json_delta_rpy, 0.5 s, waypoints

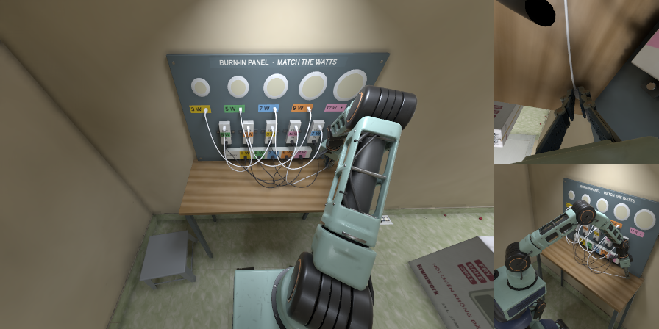R 617 -326 27, 23 -29 -93, 79 61 0, 11. Base. Camera 0 133 684, 69 -1 -72, -2 -100 0

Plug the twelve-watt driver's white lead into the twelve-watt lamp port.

{"arm": {"position": {"x": -31.5, "y": 8.1, "z": 31.2}, "rotation": {"roll": 1.0, "pitch": 0.5, "yaw": 1.1}, "grip": 0.00}, "base": {"forward": 0.2, "left": 0.0, "turn_left": 0.0}}
